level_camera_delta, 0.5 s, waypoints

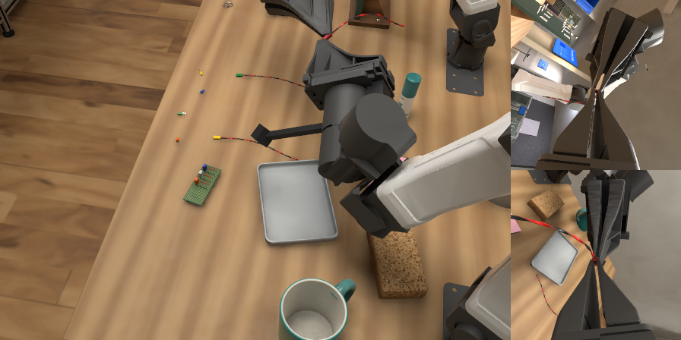R 99 426 574, -2 38 -92, -36 -87 -35, 5. L 92 437 547, 14 -21 97, -51 -86 -12, 4. Camera 659, 0 79 61, 100 0 0

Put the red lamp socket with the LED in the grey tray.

R500500500500500500495 L500501500500500500516
